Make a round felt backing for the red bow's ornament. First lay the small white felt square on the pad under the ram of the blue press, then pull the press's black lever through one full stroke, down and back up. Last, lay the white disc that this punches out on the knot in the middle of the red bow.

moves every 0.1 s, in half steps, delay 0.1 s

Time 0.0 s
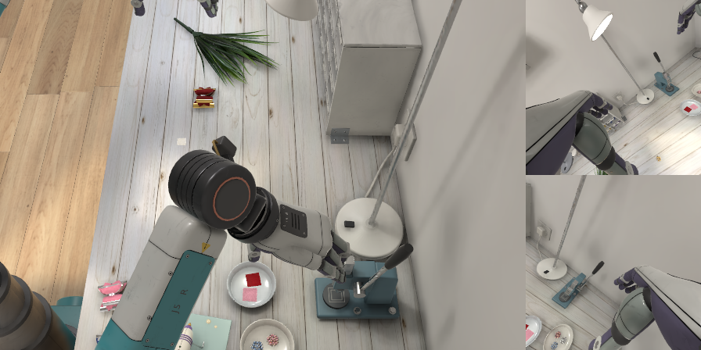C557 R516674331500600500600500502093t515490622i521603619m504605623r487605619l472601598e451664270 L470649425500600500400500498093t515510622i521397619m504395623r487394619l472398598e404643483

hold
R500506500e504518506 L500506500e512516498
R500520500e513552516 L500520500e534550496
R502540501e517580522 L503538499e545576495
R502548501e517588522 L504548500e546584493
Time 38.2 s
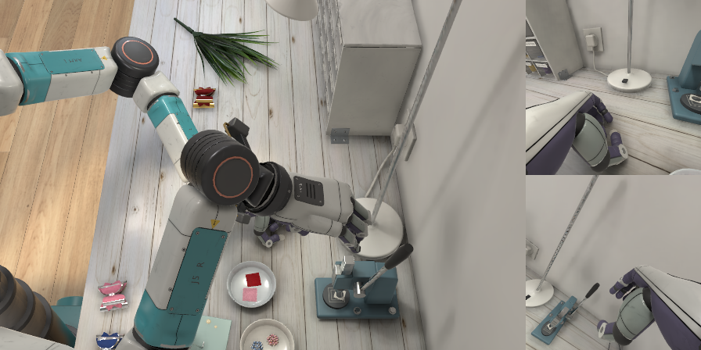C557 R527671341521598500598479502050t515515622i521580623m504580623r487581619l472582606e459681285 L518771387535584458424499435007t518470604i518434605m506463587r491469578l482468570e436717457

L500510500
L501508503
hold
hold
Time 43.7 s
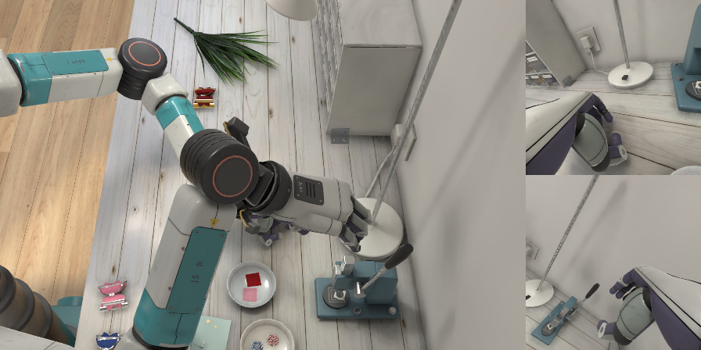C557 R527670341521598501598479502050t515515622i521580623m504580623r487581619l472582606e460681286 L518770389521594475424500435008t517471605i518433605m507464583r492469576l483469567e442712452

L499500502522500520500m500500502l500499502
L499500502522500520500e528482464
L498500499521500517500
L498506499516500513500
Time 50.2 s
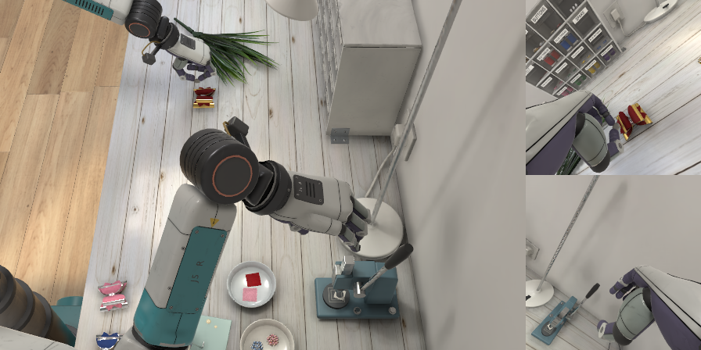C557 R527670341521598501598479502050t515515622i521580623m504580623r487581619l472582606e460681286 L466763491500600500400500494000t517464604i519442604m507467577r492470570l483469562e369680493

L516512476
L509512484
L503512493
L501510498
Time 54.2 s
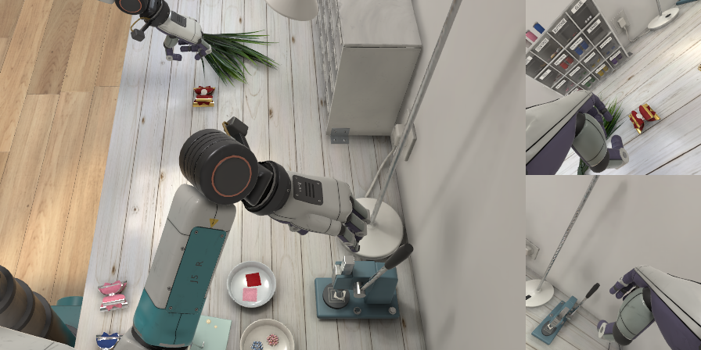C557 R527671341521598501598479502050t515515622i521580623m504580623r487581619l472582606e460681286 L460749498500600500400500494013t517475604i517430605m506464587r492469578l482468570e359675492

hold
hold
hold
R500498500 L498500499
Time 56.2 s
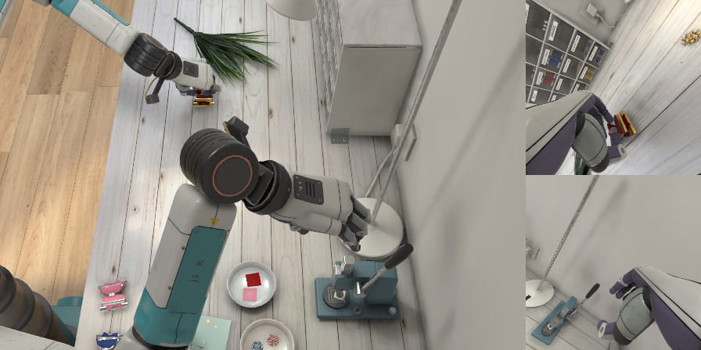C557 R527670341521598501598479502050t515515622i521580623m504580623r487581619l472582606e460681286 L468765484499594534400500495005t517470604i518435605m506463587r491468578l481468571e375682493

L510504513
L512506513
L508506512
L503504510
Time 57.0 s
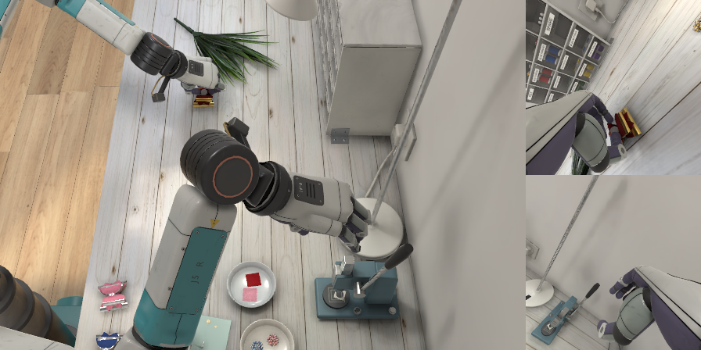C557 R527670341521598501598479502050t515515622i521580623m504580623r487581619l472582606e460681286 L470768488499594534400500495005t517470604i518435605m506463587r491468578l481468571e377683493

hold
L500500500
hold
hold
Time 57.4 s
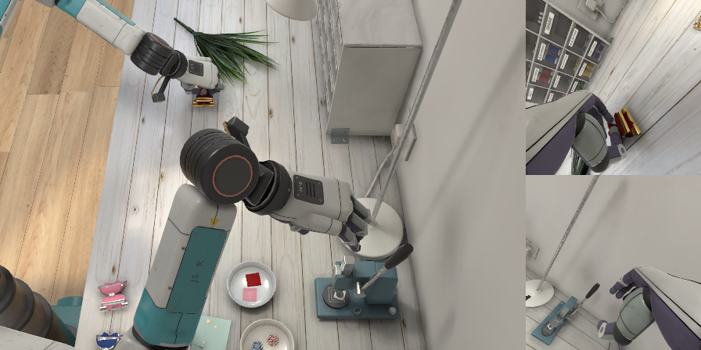C557 R527670341521598501598479502050t515515622i521580623m504580623r487581619l472582606e460681286 L470768488498594534400500495005t517470604i518435605m506463587r491468578l481468571e378683493

hold
hold
Lt501500500
hold
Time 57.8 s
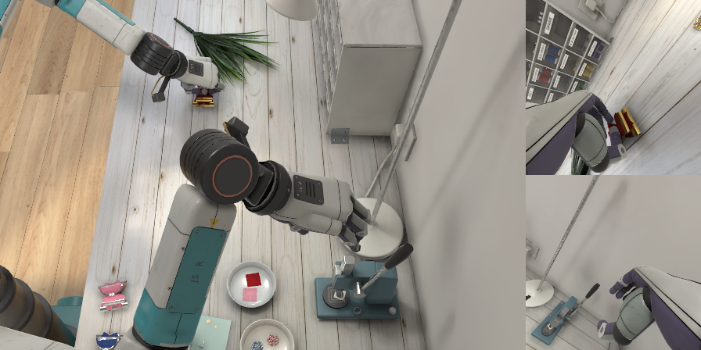C557 R527670341521598501598479502050t515515622i521580623m504580623r487581619l472582606e460681286 L470768488498594534400500495005t517470604i518435605m506463587r491468578l481468571e378683493

hold
hold
hold
hold
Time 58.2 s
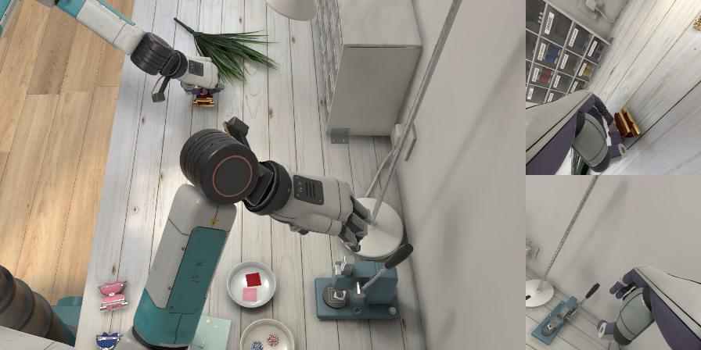C557 R527670341521598501598479502050t515515622i521580623m504580623r487581619l472582606e460681286 L470768488499594534400500495005t518469604i518435605m506463587r491468578l481468571e378683493

hold
hold
hold
L501494498t499500500
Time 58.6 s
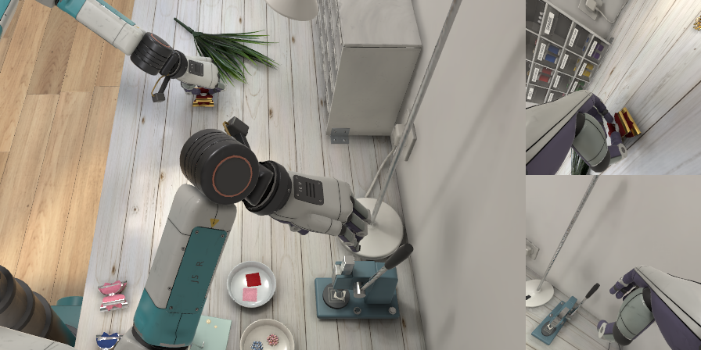C557 R527670341521598501598479502050t515515622i521580623m504580623r487581619l472582606e460681286 L470768488499594534400500495005t518469604i518435605m506463587r491468578l481468571e378683493

L500488496
L499478497
L498468499500500500500t500502500i499498501
R500500500 L497462501497500501500t500505500i499495501
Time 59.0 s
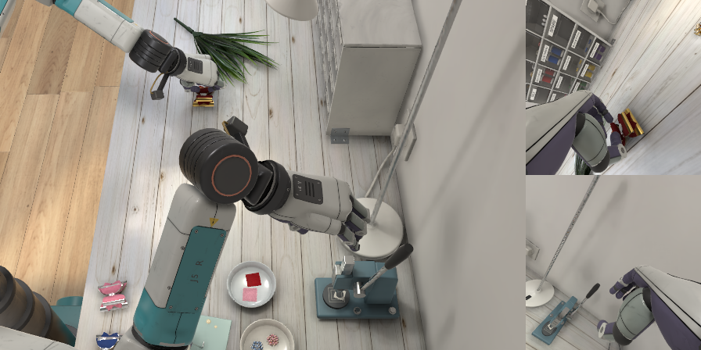C557 R527670341521598501598479502050t515515622i521580623m504580623r487581619l472582606e460681286 L470765488499594534400500495005t517469604i518435605m506463587r491468578l481468571e376683493

R501500498 L498462506493500501500t500505500
L488460519483500500500
R498498499 L478460532472500499500e449486499
L473460539467500497500
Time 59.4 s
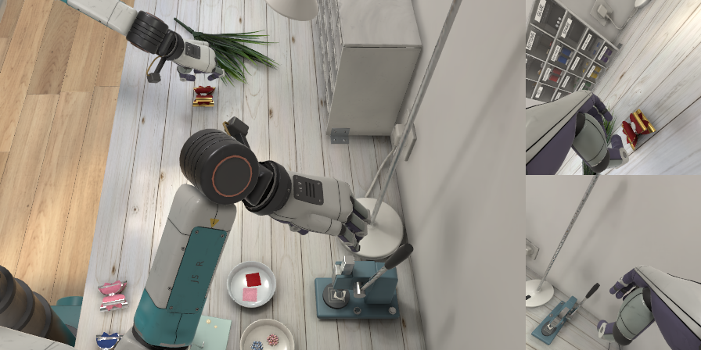C557 R527670341521598501598479502050t515515622i521580623m504580623r487581619l472582606e460681286 L468757490498597525400499495013t517474604i517430606m506463587r491468578l481468571e371680493

L475462540467498497500
L478470532472498499500
L484478524479500498500
L491486511488500497500
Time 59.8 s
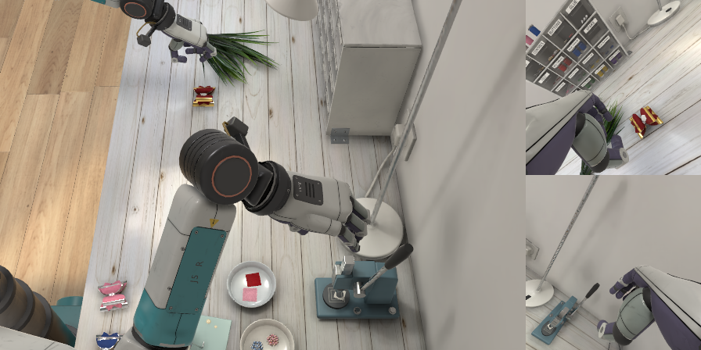C557 R527670341521598501598479502050t515515622i521580623m504580623r487581619l472582606e460681286 L464750497499600503400500494013t517475604i517430606m506463587r491468578l481468571e362677492

hold
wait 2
R500498500
hold
hold
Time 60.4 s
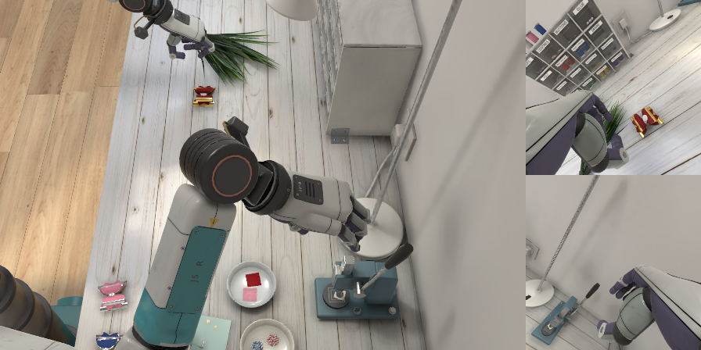C557 R527670341521598501598479502050t515515622i521580623m504580623r487581619l472582606e460681286 L463749498500600500400500494013t517475604i517430606m506463587r491468578l481468571e361677492

hold
hold
hold
L498500499
hold
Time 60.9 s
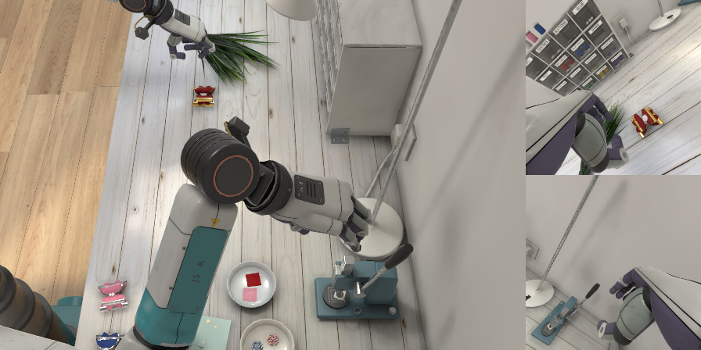C557 R527670341521598500598479502050t515515622i521580623m504580623r487581619l472582606e460681286 L463749497500600500400500494013t517475604i517430606m506463587r491468578l481468571e361677492

L498498499
L500500500
hold
hold
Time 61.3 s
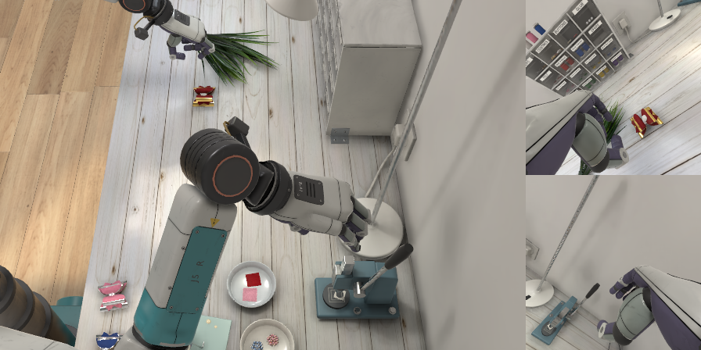C557 R527671341521598501598479502050t515515622i521580623m504580623r487581619l472582606e460681286 L463749497500600500400500494013t517475604i517430606m506463587r491468578l481468571e361676492

hold
hold
hold
R497500497
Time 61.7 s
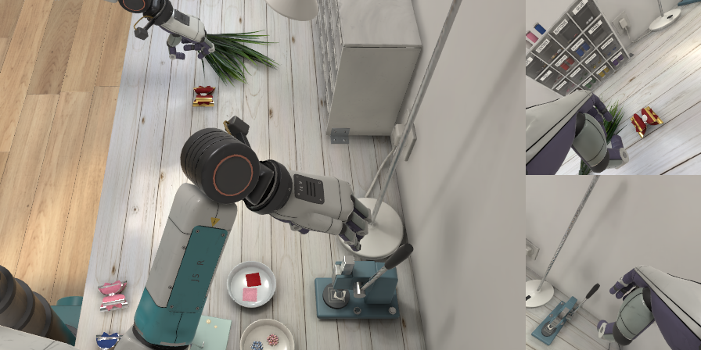C557 R527670341521598501598479502050t515515622i521580623m504580623r487581619l472582606e460681286 L463749497500600500400500494013t517475604i517430606m506463587r491468578l481468571e361676492

hold
hold
hold
hold
hold
hold
hold
hold
hold
hold
hold
hold
hold
L497498501
hold
R501500498
hold
hold
R500498500
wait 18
R499500502 L497500501
R501500503
R499498502
hold
hold
hold
hold
hold
hold
hold
hold
hold
hold
hold
hold
hold
hold
hold
hold
hold
L498498499
hold
hold
R501500498
hold
hold
hold
L495498502
hold
L498500499
hold
hold
hold
hold
hold
hold
hold
hold
hold
hold
hold
hold
hold
hold
hold
R500498500 L500498500
R501500503 L499498502
L497498501
hold
hold
hold
R499498497 L501500498
hold
hold
hold
hold
hold
hold
hold
hold
hold
hold
hold
hold
L498498499
R501500498 L503500499
hold
hold
R498500499
L498498499
L497498501
R499498502
hold
hold
hold
hold
hold
hold
hold
hold
hold
hold
hold
hold
hold
L498498499
R502500501
hold
hold
hold
L500500500
R498500499
done
